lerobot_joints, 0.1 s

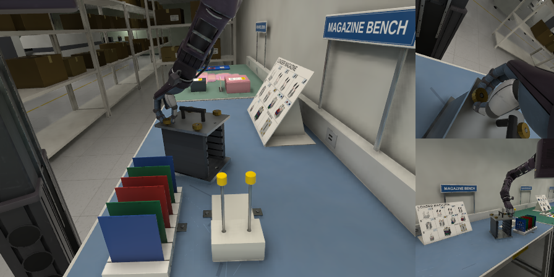R joints 70 40 -123 111 94 -32 -64, 280 -61 182, 1 -1 -100, -52 86 -1, 20, tips 12 23 104, 20 57 105, 5 55 105, -8 33 49, -18 34 44. Torso joints 929. Base. Camera 78 -677 415, 43 80 -43, 87 -49 -6
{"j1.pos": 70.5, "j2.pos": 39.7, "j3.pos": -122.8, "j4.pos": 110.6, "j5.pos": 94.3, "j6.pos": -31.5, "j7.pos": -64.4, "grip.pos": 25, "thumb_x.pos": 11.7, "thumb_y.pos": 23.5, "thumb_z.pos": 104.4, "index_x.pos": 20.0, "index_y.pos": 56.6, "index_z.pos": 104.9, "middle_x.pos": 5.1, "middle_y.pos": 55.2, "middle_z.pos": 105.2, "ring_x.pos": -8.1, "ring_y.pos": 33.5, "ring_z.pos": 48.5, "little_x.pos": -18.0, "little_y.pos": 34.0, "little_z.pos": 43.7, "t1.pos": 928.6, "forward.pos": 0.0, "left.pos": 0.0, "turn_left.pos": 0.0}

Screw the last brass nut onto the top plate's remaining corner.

{"j1.pos": 52.8, "j2.pos": 50.3, "j3.pos": -105.3, "j4.pos": 119.2, "j5.pos": 55.8, "j6.pos": -31.4, "j7.pos": -17.8, "grip.pos": 6, "thumb_x.pos": 15.1, "thumb_y.pos": 35.9, "thumb_z.pos": 101.4, "index_x.pos": 19.0, "index_y.pos": 50.7, "index_z.pos": 103.3, "middle_x.pos": 5.0, "middle_y.pos": 49.6, "middle_z.pos": 103.2, "ring_x.pos": -8.1, "ring_y.pos": 34.5, "ring_z.pos": 47.6, "little_x.pos": -17.9, "little_y.pos": 34.5, "little_z.pos": 43.2, "t1.pos": 928.4, "forward.pos": 0.0, "left.pos": 0.0, "turn_left.pos": 0.0}
